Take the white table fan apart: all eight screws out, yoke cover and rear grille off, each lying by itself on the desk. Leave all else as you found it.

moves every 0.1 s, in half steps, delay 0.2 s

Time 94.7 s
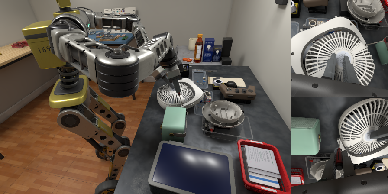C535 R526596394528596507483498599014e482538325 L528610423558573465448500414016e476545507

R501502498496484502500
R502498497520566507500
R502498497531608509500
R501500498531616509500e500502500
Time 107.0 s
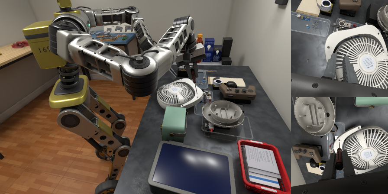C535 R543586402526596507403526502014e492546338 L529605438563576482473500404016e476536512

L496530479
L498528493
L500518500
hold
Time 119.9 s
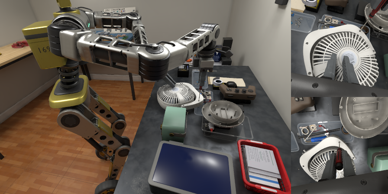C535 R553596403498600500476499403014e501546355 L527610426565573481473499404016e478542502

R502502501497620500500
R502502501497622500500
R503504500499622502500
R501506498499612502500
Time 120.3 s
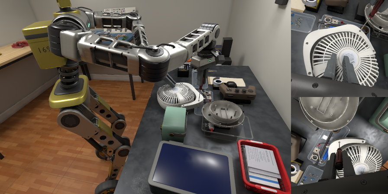C535 R553596404498600499409498458014e501547356 L527610426565573481473499404016e478542502

R500510500499572502500
R498514499
hold
hold
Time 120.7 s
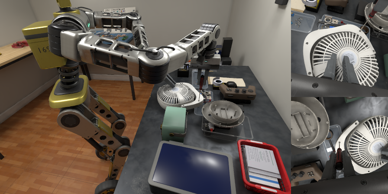C535 R553596404498600500405498531014e501549356 L527610426565573481473499404016e478542502

R498514499500450503500
R498514499500400503500
R498514499502380504500
R497514498502378504500
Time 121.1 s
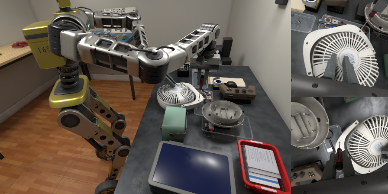C535 R553596404499600500402499521014e501549356 L527610426565573481473499404016e478542502

R497514498503376502500
R497514498503374502500
R500514497502376504500
R500514497500376503500
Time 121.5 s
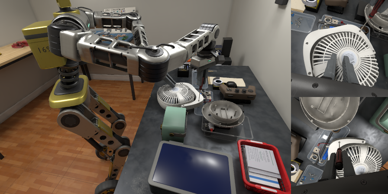C535 R553596404499600500422499438014e501547355 L527610426566573481473499404016e478542502

R500514497500376503500
R500514497502376504500
R500514497502376504500
R500514497503376502500
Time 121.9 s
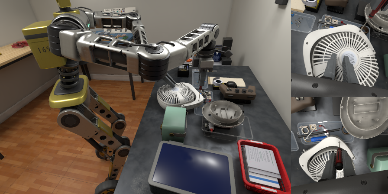C535 R553596403499600499500499400014e501545355 L527610426566573481473499404016e478542502

R500514497503376502500
R500514497502374504500
R500514497500374503500
R500514497502376504500
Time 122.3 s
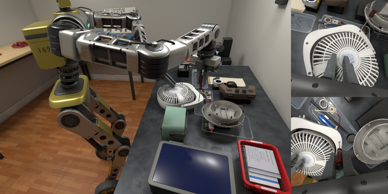C535 R553596403499600500578501437014e501544354 L527610426566573481473499404016e478542502

R501514498502376504500
R501514498502376504500
R501514498502376501500
R500514500503376502500
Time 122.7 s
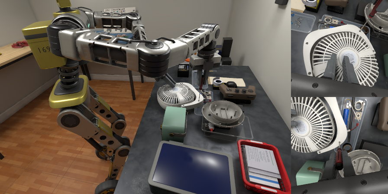C535 R553596403499600500598501522014e501543354 L527610426565573481473499404016e478542502

R500514500502376504500
R500514500500376503500
R500512500502374501500
R500508500503392502500
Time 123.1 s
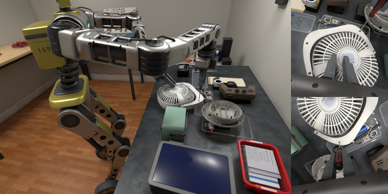C535 R553596403498600500544501590014e501542354 L527610426566573481473499404016e478542502

R501506498500476503500
R501502498499564502500
R501502498497608500500
R501502498497620500500
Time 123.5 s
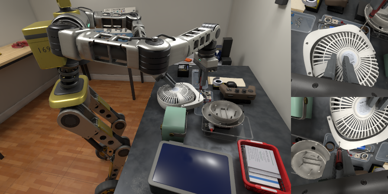C535 R553596403498600500485500599014e501541354 L527610426565573481473499404016e478542502

R501502498497622500500
R501502498497622500500
R501502498497620500500
R500502500497620500500
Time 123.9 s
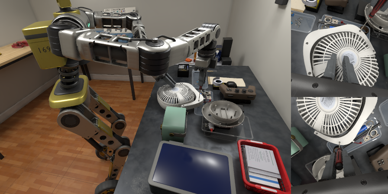C535 R553596403498600499564502577014e501542355 L527610426565573481473499404016e478542502

R500502500497622500500
R500502500497622500500
R500502500497620500500
R500502500497620500500
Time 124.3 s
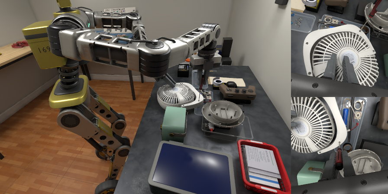C535 R553596403498600499600502498014e501543355 L527610426565573481473499404016e478542502

R500502500497622500500
R500502500497622500500
R500502500497620500500
R500502500497620500500e502498501
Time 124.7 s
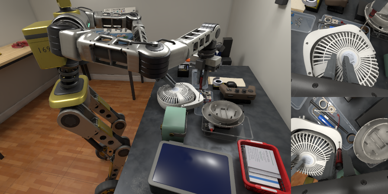C535 R553596403498600499561501420014e501544355 L527610426565573481473499404016e478542502

R500502500497622500500
R502502501497622500500
R502502501496622502500
R502502501497622500500
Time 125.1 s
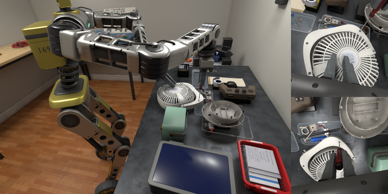C535 R553596403498600500487499401014e501545355 L527610426565573481473499404016e478542502

R502502501497620500500
R503502500497620500500
R503504500497622500500
R501506498497614500500
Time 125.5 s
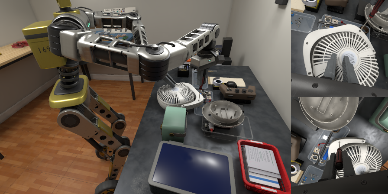C535 R553596404498600499409498458014e501546355 L527610426565573481473499404016e478542502

R500510500499572502500
R498514499
hold
hold
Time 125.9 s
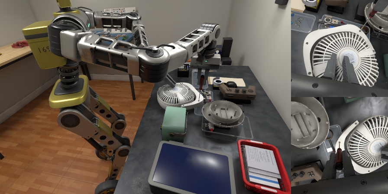C535 R553596404498600500405498532014e501548356 L527610426565573481473499404016e478542502

R498514499500450503500
R498514499500400503500
R497514498502380504500
R497514498502376504500
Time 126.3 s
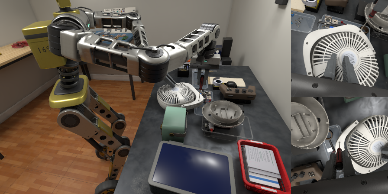C535 R553596404498600500402499521014e501548356 L527610426565573481473499404016e478542502

R497514498502376504500
R497514498500376503500
R498514496502376504500
R498514496502376504500
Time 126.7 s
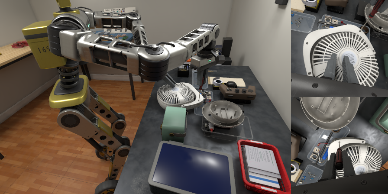C535 R553596404498600500422498438014e501546355 L527610426566573481473499404016e478542502

R500514497502376504500
R500514497500374503500
R500514497502374504500
R500514497502376504500
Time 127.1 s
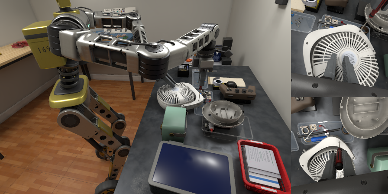C535 R553596403498600499500499400014e501545355 L527610426566573481473499404016e478542502

R500514497503376502500
R500514497503376502500
R500514497502376504500
R501514498500376503500
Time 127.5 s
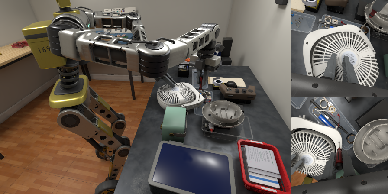C535 R553596403499600499578501438014e501543354 L527610426565573481473499404016e478542502

R501514498500376503500
R501514498502376504500
R501514498502376504500
R500514500502374501500
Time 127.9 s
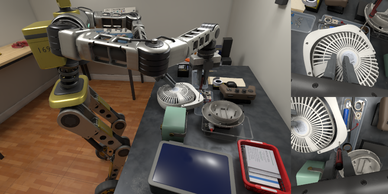C535 R553596403499600499598501522014e501542354 L527610426566573481473499404016e478542502

R500514500502374501500
R500514500502376504500
R500512500502376504500
R500508500502392501500
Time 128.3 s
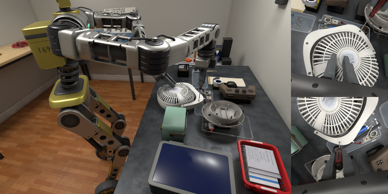C535 R553596403499600500543501590014e501541354 L527610426566573481473499404016e478542502

R500506500500474503500
R501502498499564502500
R501502498497610500500
R501502498497620500500
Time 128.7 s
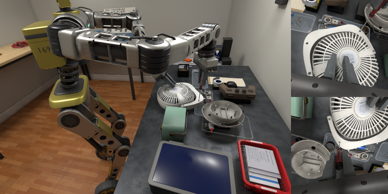C535 R553596403498600500485500599014e502541355 L527610426565573481473499404016e478542502

R501502498497622500500
R501502498497622500500
R500502497497620500500
R498502499497620500500
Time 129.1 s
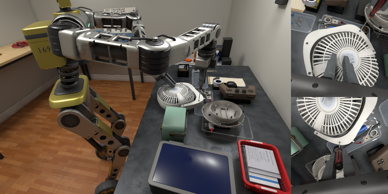C535 R553596403498600499564502576014e501541355 L527610426565573481473499404016e478542502

R500502500497622500500
R500502500497622500500
R500502500497620500500
R500502500497620500500
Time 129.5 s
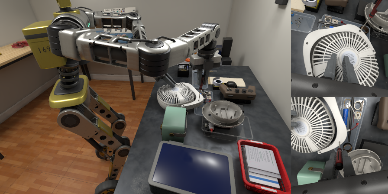C535 R553596403498600500600502498014e501543354 L527610426565573481473499404016e478542502

R500502500497622500500
R500502500497622500500
R500502500497620500500
R502502501497620500500
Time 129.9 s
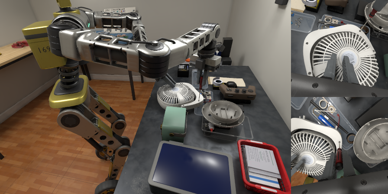C535 R553596403498600499561501420014e501544355 L527610426565573481473499404016e478542502

R502502501497622500500
R502502501497622500500
R502502501497622500500
R502502501497620500500
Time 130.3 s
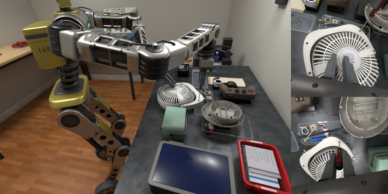C535 R553596403498600499476499403014e501545355 L527610426565573481473499404016e478542502

R503502500497620500500
R503502500497622500500e500502503
R503504500497622500500
R501506498497612500500
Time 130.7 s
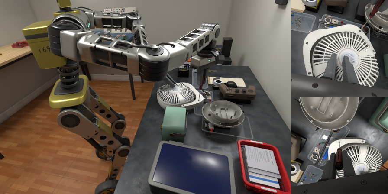C535 R553596404498600499414498448014e501547356 L527610426565573481473499404016e478542502

R500510500499572502500
R498514499
hold
hold
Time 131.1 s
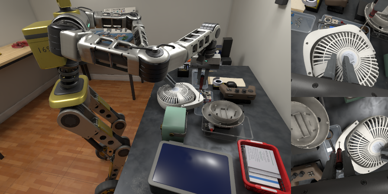C535 R553596404498600500405498532014e501548356 L527610426565573481473499404016e478542502

R498514499500450503500
R498514499500400503500
R497514498500378503500
R497514498503376502500
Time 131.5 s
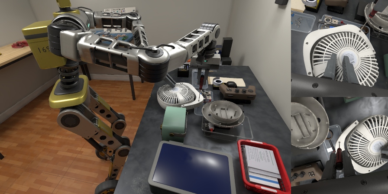C535 R553596404498600500402498521014e501547356 L527610426565573481473499404016e478542502

R497514498502376504500
R498514499500376503500
R498514499500376503500
R498514496502376504500
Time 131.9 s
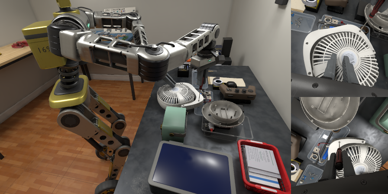C535 R553596404499600500422499438014e501546355 L527610426566573481473499404016e478542502

R498514496502376504500
R498514496502376504500
R500514497502376504500
R500514497502374504500
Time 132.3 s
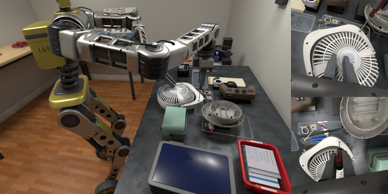C535 R553596403499600499500499400014e501544355 L527610426565573481473499404016e478542502

R500514497500374503500
R500514497500376503500
R500514497502376504500
R500514497502376504500
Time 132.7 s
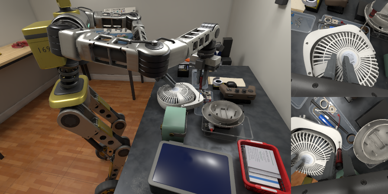C535 R553596403499600499578501438014e501543354 L527610426565573481473499404016e478542502

R501514498502376504500
R501514498502376504500
R501514498500376503500
R500514500502376501500
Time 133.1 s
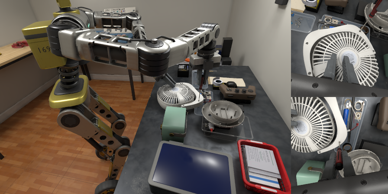C535 R553596403499600500598501522014e501542354 L527610426565573481473499404016e478542502

R500514500502374501500
R500514500503374502500
R500512500502376504500
R500508500500392503500
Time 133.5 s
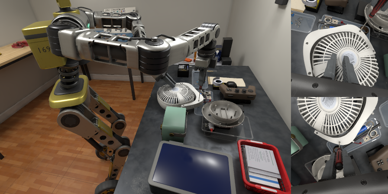C535 R553596403499600500544501590014e501541354 L527610426566573481473499404016e478542502

R500506500499474502500
R501502498499564502500
R501502498499610502500
R501502498497620500500
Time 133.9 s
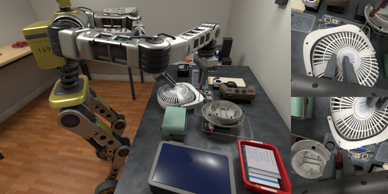C535 R553596403499600499485500599014e502541355 L527610426565573481473499404016e478542502

R501502498497622500500
R501502498497622500500
R500502497497620500500
R498502499497620500500
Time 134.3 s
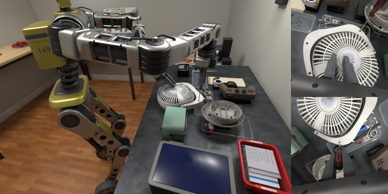C535 R553596403498600499555501583014e501541355 L527610426565573481473499404016e478542502

R500502500497622500500
R500502500497622500500
R500502500497620500500
R500502500497620500500
